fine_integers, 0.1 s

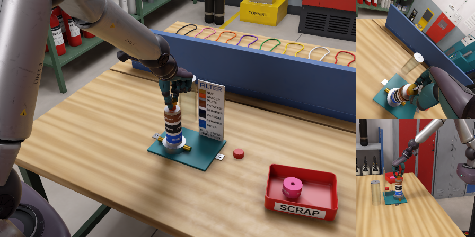R 605 108 177, -1 0 -100, 95 32 -1, 11, tips 13 28 124, 15 64 126, 7 44 64, -10 41 57, -22 42 51. Base. Camera -23 -532 762, 58 57 -59, 68 -73 -5
60484,10777,17695,-18251,-25521,110,1139,1347,2776,12419,1494,6407,12581,679,4422,6361,-965,4124,5663,-2167,4169,5148,0,0,0

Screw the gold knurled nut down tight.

60256,10882,17687,-22641,-21809,41,0,1914,4873,11820,1813,4359,11862,676,4494,6321,-1048,4189,5626,-2142,4190,5117,-11,5,0
